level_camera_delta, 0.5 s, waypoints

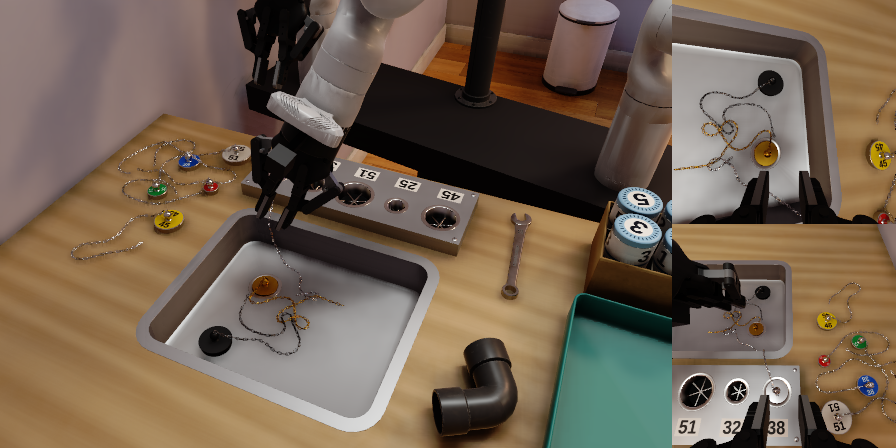R -103 393 757, -23 82 -52, -91 0 41, 23. L -87 487 558, -45 88 -18, -84 -34 44, 24. Camera 632, -1 68 73, 100 2 0

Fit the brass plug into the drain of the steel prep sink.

R500500500 L507487503496500511500
